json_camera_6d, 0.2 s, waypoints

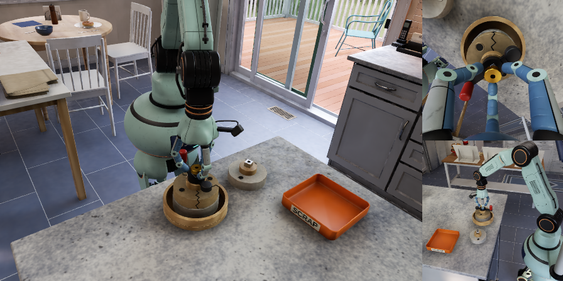R -36 66 795, -5 84 54, -56 42 -71, 36, tips 0 -26 147, 22 13 147, -22 13 147. Base. Camera 617, 5 -84 -53
{"arm": {"position": [-0.036, 0.066, 0.795], "rotation": [0.827, 0.341, -0.448, -0.560, 0.422, -0.713], "gripper": 0.036, "thumb": [0.000, -0.026, 0.147], "index": [0.022, 0.013, 0.147], "middle": [-0.022, 0.013, 0.147]}, "base": [0.000, 0.000, 0.000]}

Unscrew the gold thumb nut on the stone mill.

{"arm": {"position": [-0.036, 0.066, 0.795], "rotation": [0.485, 0.491, -0.724, -0.873, 0.225, -0.433], "gripper": 0.036, "thumb": [0.000, -0.025, 0.147], "index": [0.022, 0.013, 0.147], "middle": [-0.023, 0.013, 0.147]}, "base": [0.000, 0.000, 0.000]}
